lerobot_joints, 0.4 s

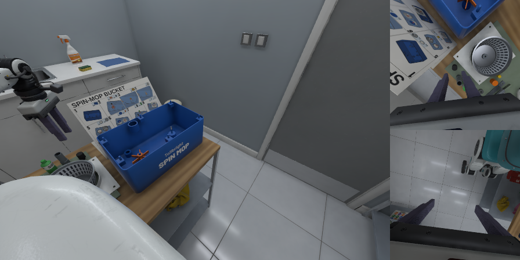R joints 120 73 -87 128 -62 109 -121, 301 -300 322, 0 0 -100, 0 100 0, 128. L joints 99 107 -91 68 -95 96 -80, 197 747 177, 0 -1 -100, -64 -77 0, 41. Torso joints 392. Base. Head 34 40. Camera 140 48 571, 63 43 -65, 56 -83 0
{"right_j1.pos": 120.4, "right_j2.pos": 73.2, "right_j3.pos": -86.9, "right_j4.pos": 127.6, "right_j5.pos": -62.3, "right_j6.pos": 109.4, "right_j7.pos": -120.6, "right_grip.pos": 100, "left_j1.pos": 98.9, "left_j2.pos": 107.0, "left_j3.pos": -90.7, "left_j4.pos": 67.7, "left_j5.pos": -95.0, "left_j6.pos": 96.4, "left_j7.pos": -79.5, "left_grip.pos": 32, "t1.pos": 392.3, "forward.pos": 0.0, "left.pos": 0.0, "turn_left.pos": 0.0, "pan.pos": 34.3, "tilt.pos": 40.2}

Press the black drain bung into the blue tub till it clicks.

{"right_j1.pos": 120.3, "right_j2.pos": 73.3, "right_j3.pos": -87.0, "right_j4.pos": 127.8, "right_j5.pos": -62.4, "right_j6.pos": 109.3, "right_j7.pos": -120.6, "right_grip.pos": 100, "left_j1.pos": 97.6, "left_j2.pos": 107.0, "left_j3.pos": -97.8, "left_j4.pos": 66.4, "left_j5.pos": -92.1, "left_j6.pos": 88.9, "left_j7.pos": -80.9, "left_grip.pos": 32, "t1.pos": 393.4, "forward.pos": 0.0, "left.pos": 0.0, "turn_left.pos": 0.0, "pan.pos": 34.3, "tilt.pos": 40.2}
